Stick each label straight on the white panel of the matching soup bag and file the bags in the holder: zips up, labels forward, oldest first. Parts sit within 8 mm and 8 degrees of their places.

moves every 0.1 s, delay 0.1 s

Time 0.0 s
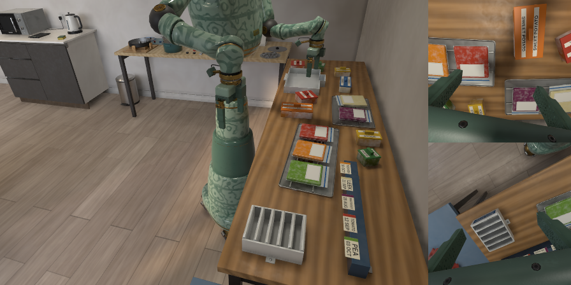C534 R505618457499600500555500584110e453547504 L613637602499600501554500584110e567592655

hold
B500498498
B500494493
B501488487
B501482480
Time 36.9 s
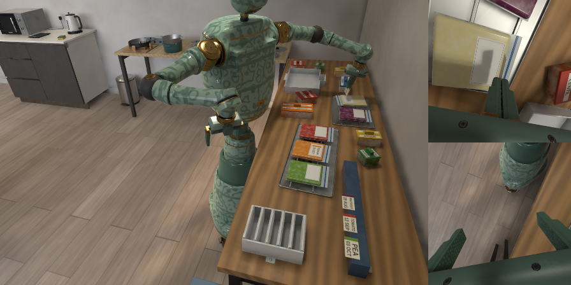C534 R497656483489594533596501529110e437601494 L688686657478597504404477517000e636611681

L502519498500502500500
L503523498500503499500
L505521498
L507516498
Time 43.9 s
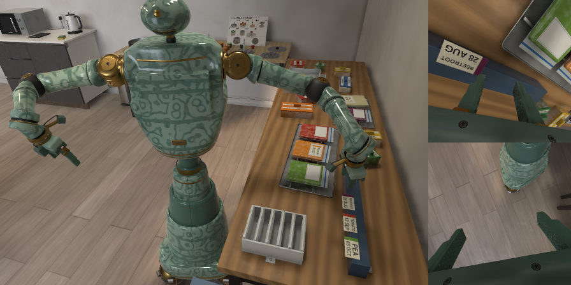C534 R353656464515594531588501453110e317601514 L607683450521592533510465593044e588616502

L494499498507527494500
L494499498507526494500
L493499498506526495500
L493499497506526495500
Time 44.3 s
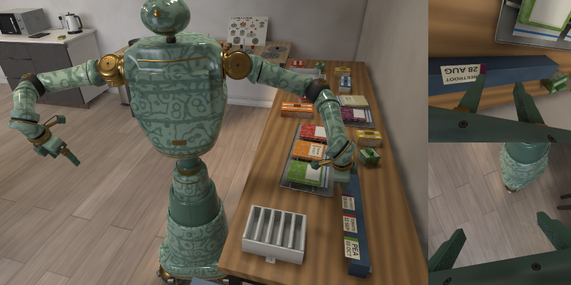C534 R353656464515594531588501453110e317601514 L605683449539587530539455580044e588617502

L494499497506527494500
L493500497506527495500
L493499496506526495500
L492499495506526494500
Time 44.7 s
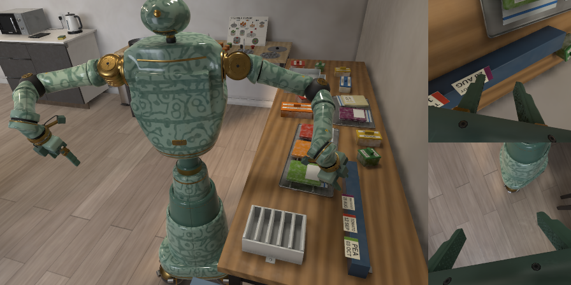C534 R353656464516594531588501453110e317601514 L602682447556581519564444553044e588616504

L492499496506526494500
L492499496506527495500
L492499495506527495500
L492500495506527494500
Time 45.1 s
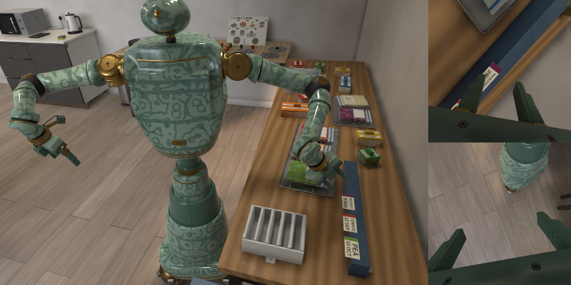C534 R353656464516594531588501453110e317601514 L599682444566575501574435519044e589614506

L492501495506525495500
L493503495505523496500
L499508495504518496500
L503514495503512497500
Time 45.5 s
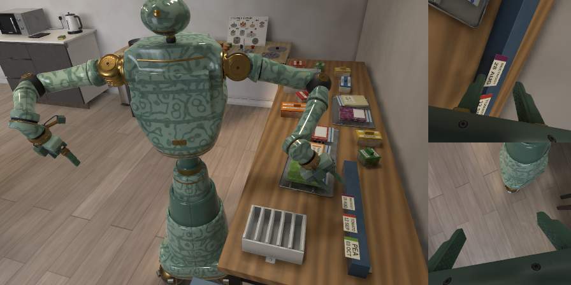C534 R353656464516594531588501453110e317601514 L596684442568571482569430483044e590612508

L506514496501506499500
L506511497500502500500
L503506499
hold
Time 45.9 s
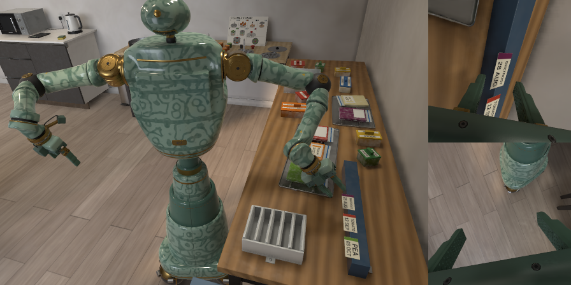C534 R353656464516594531588501453110e317601514 L598689440568571479567429479044e590614508

L500500501
hold
L501500500
L503503499
L507507497
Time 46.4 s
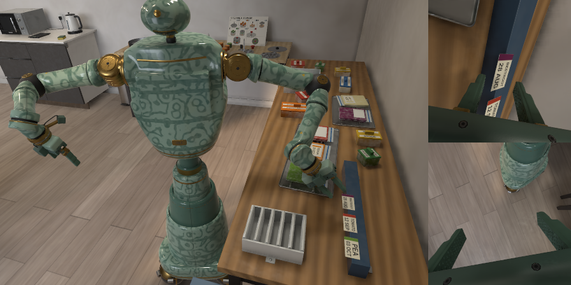C534 R353656464516594531588501453110e317601514 L599690440568571479567429479044e590615508

L511511496
L513513494
L512512495
L509508497
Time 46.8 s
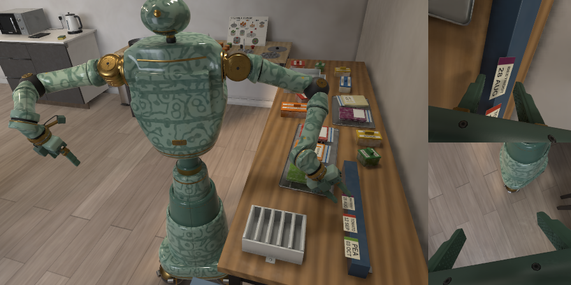C534 R353656464516594531588501453110e317601514 L604695438568571479567429479044e588618507

L504504499500501500500
hold
hold
L500499500500500500460
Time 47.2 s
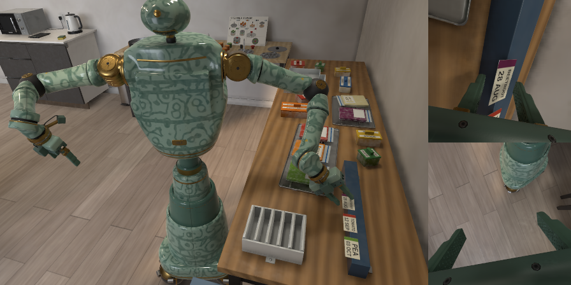C534 R353656464516594531588501453110e317601514 L605696438568571479567429478044e588618507

L500499500500500500460
L500499500499500500467
L504498498499500499500
hold
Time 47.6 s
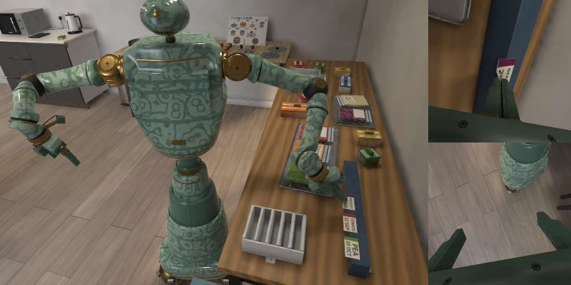C534 R352656464516594531588501453110e317601514 L605695438568570478567429478000e588618507

hold
hold
L501500500504504499500
L499497501508508497500
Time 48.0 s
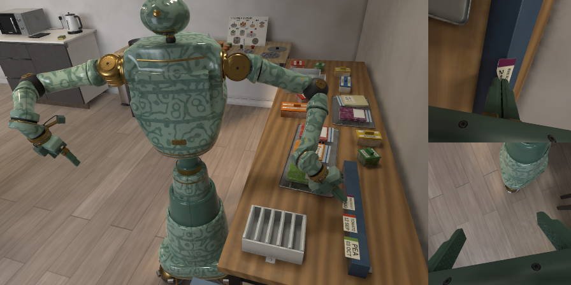C534 R353656464516594531588501453110e317601514 L605695438567571479566429475001e589618507

L495493502506507497500
L491487504
L487482505
L485481507500500500500
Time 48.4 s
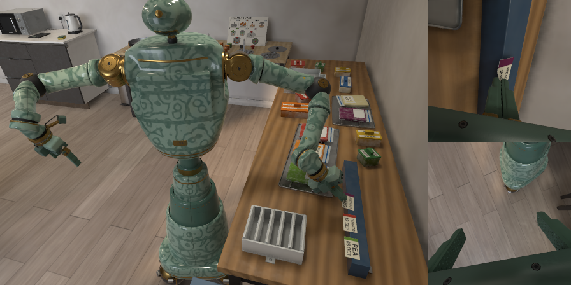C534 R353656464516594531588501453110e317601514 L601690440567570478563430468000e590615508

L492487503498497501500
L499489500495494503500
L501487500496494507500
L500484501500496510500
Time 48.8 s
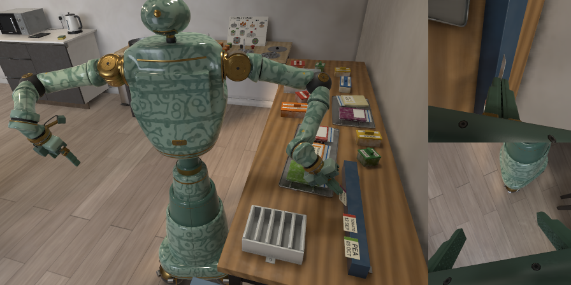C534 R353656463515594531588501453110e317601514 L600685440564574479570433476000e591610508

L500484500503498513500
L501486499505499514500
L502487499505500513500
L502489500504500511500
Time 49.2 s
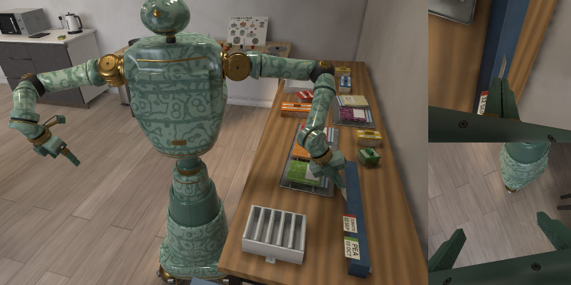C534 R353656464516594531588501453110e317601514 L600679440550585484581448474000e592599510

L500493500502500507500
hold
hold
L501500500
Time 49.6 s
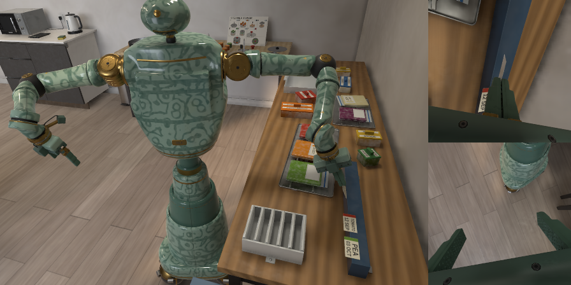C534 R353656464516594531588501453110e317601514 L600678440544588485584453473000e593596510

hold
hold
B499501501
B496504506
B491508512
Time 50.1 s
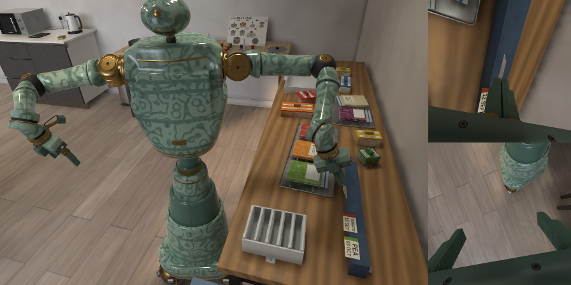C534 R353656463516594531589501454110e318601513 L601678440545588486584453473000e593596512

B486512518
B482515523
B478519529
B473522534
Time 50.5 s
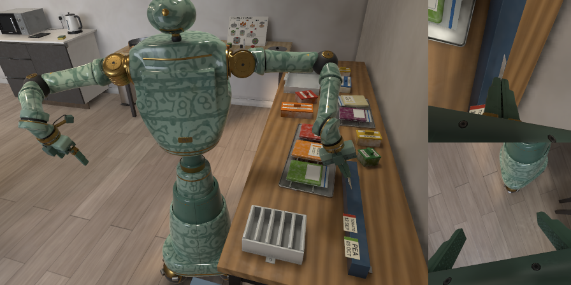C534 R366656464513594532592501460110e326601511 L614678459546588489586453480000e601596529

B470524538
B468527542
B466528544
B464529546
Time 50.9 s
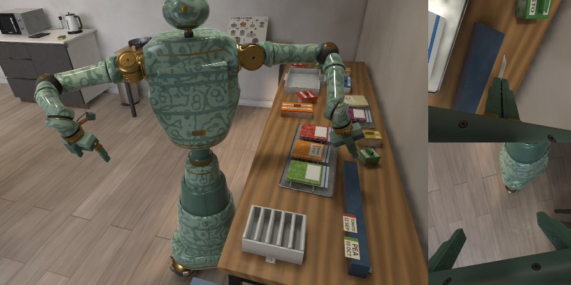C534 R384656467510594533595501470110e341601509 L631678489546588494588453489000e612596561

B463530547
B463530547
B464529546
B466528544
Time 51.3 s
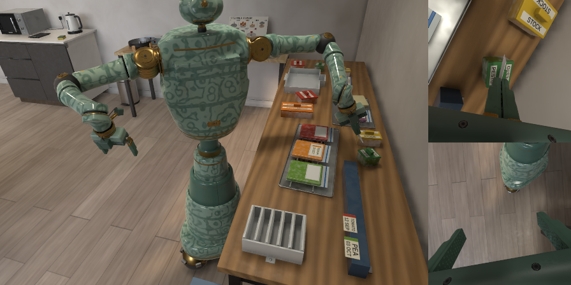C534 R407656473505594534599501484110e359601509 L649678531547588501588453502000e620596599

B468527542
B470525539
B473523534
B476520530
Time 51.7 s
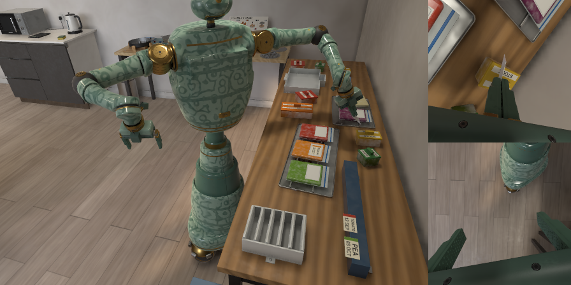C534 R429656483500594535600501498110e374601511 L661678573546588507587453514000e622596632

B480517526
B485513520
B490509514
B494505507
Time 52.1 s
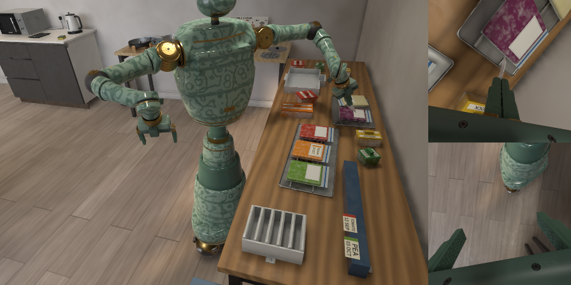C534 R438656488498594534600501505110e382601513 L664678593546588510586453520000e621596649

hold
hold
hold
hold
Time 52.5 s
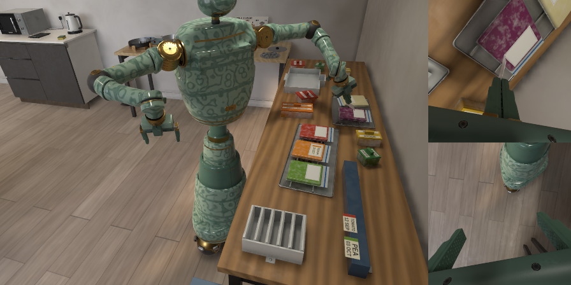C534 R438656488498594535600501505110e382601513 L664678593546588510586453520000e621596650

hold
L507500504500504502500
L515501509501509504500
L525501515501515507500
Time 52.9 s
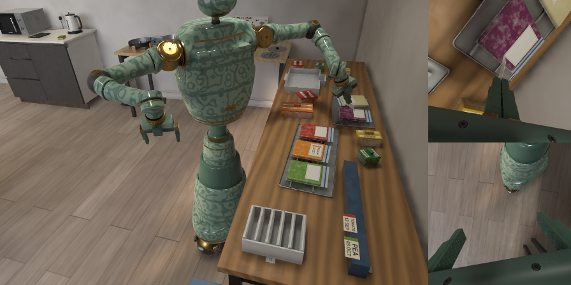C534 R439656488498594535600501505110e382601513 L666678595544589508588455516000e621594651

L534502521501520510500
L541502524501523512500
L541503524501523511500
L534507519501520508500
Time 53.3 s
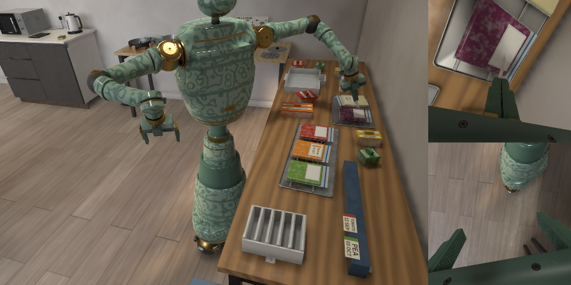C534 R439656488498594535600501505110e382601513 L681679605530595498595470488000e621592651

L524512514501515506500
L513514507501508503500
L505513502501503501500
L500508501
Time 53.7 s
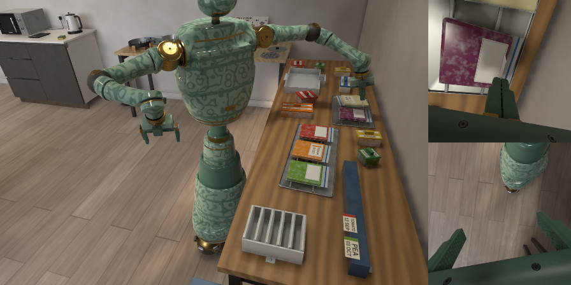C534 R439656488498594535600501505110e382601513 L690684610521597493593478472000e622602649

hold
hold
hold
L501506499500501500500
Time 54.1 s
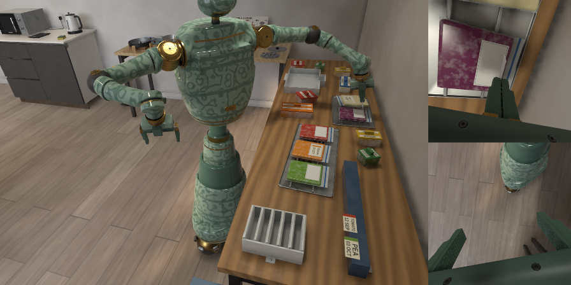C534 R439656488498594535600501505110e382601513 L690686611521597494593478471000e622602649

L501512499
L501519498499501500500
L501523499500502500500
L498522500
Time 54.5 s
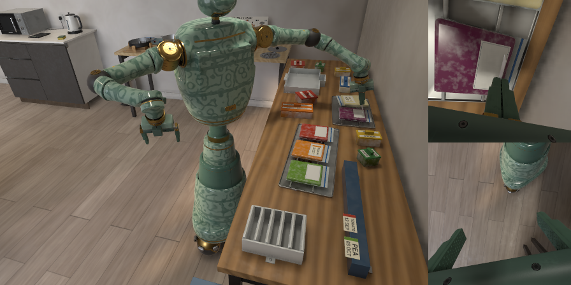C534 R439656488498594535600501505110e382601513 L690692610521598493593478470000e621609646

L495517501
L493514502
L494512502
L495510502
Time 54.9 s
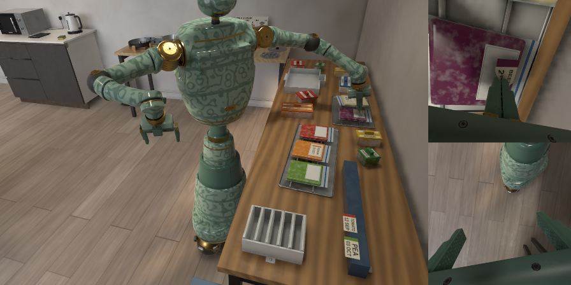C534 R439656488498594535600501505110e382601513 L688699610521598493592478469000e621612646

L497508502
L499506501
L500504501
L500503500
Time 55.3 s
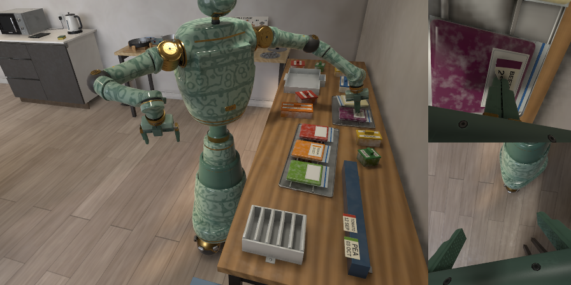C534 R438656488498594535600501505110e382601513 L687703611521598493592478469000e621614646

hold
L500501500499500500500
hold
L500501500500500500500
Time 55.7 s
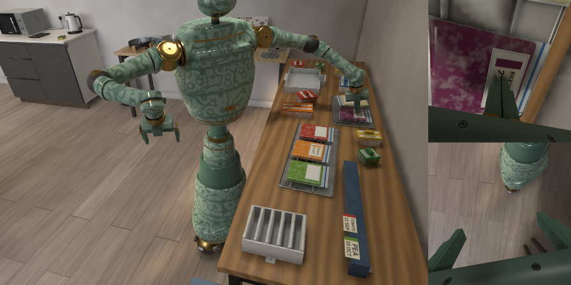C534 R438656488498594535600501505110e382601513 L687703611521597492592477469000e620613646

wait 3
L500500500
L500499500
L500499500500500500514
hold
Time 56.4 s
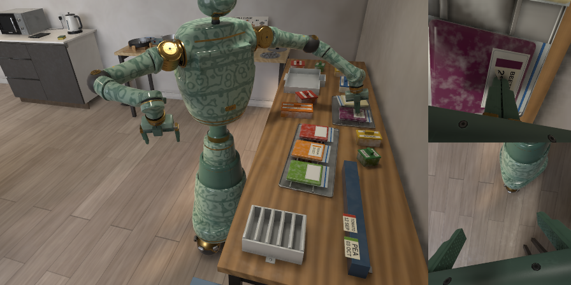C534 R439656488498594535600501505110e382601513 L687703611521597492592477469014e621613646

hold
hold
L500499500
L500491500
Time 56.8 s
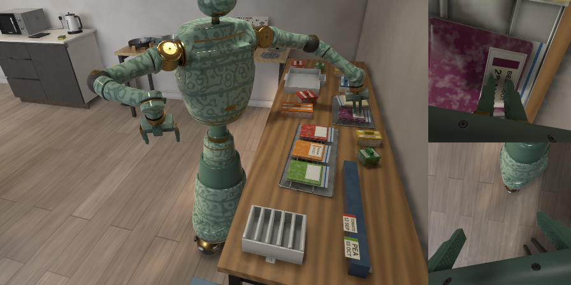C534 R439656488498594535600501505110e382601513 L687703611521597492592477468014e621613646

L501481500
L501468500
L501460500
L501464500
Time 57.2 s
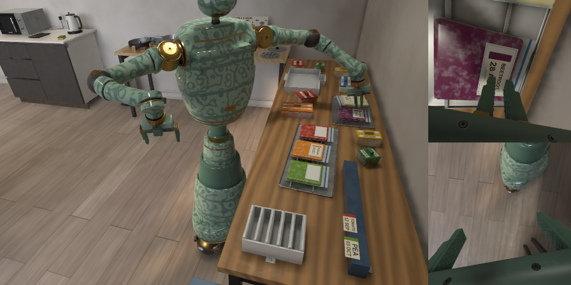C534 R439656488498594535600501505110e382601513 L687690611522597492592477469014e621603649

L500475500
L500488500
hold
L500499500
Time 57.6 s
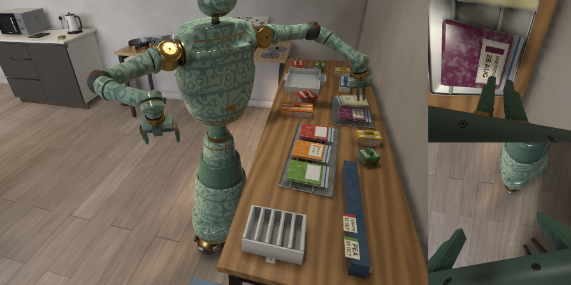C534 R439656488498594535600501505110e382601513 L687684611521597492592477468014e621598650

hold
hold
L500500501
B501499499
B504497495
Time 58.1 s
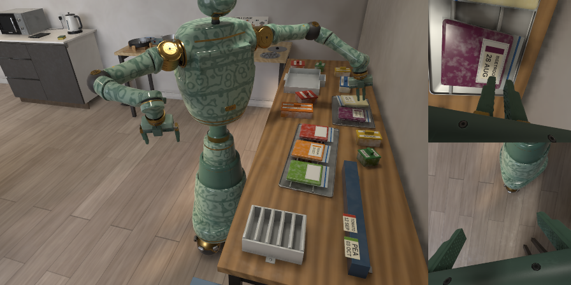C534 R439656488498594535600501505110e382601513 L688683611521597492592477468014e621598650

B508493490
B511489484
L499499498 B515486479
B519483475
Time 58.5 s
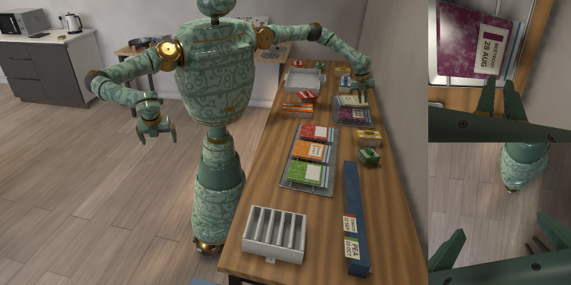C534 R433656485499594534600501501110e376601512 L687684598521597491591477465014e622598638

B522480471
B524477467
B527474463
B529473461
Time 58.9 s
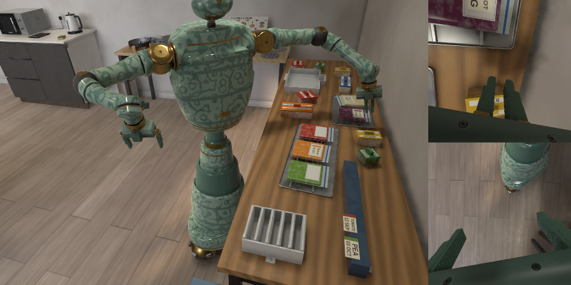C534 R419656478502594534600501492110e364601510 L682684567520597490587477457014e621598611

B530471458
B530470458
B531470457
B532470456
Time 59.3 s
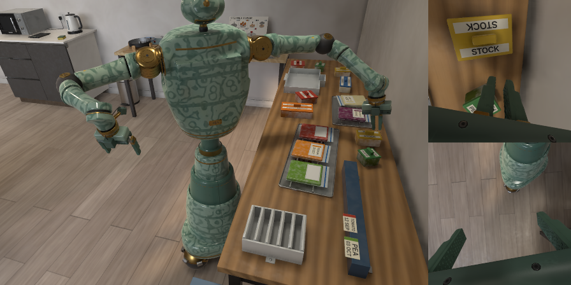C534 R399656471507594534598501479110e348601509 L671684525519597487581477446014e616598576

B531470457
B530471459
B529473460
B527474462
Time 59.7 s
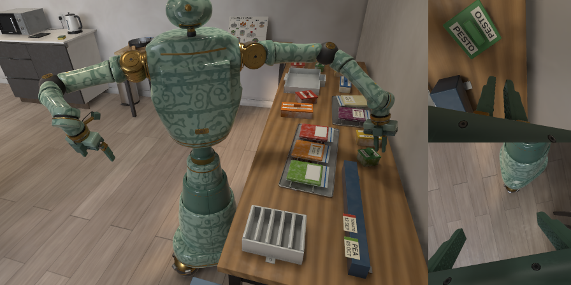C534 R377656466511594533594501466110e332601511 L654683484517597485573477436014e606598542

B525476466
B523479470
B519482474
B515485479
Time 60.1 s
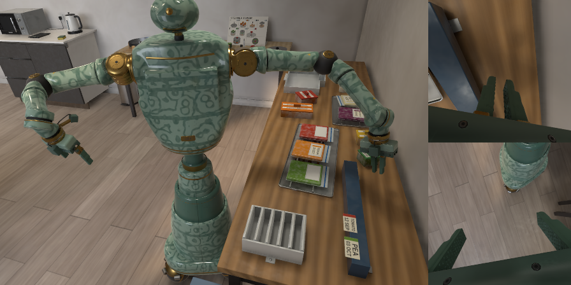C534 R358656464515594532590501456110e321601513 L636683452515597483566477428014e597598519

B512489483
B509493489
B505496494
hold
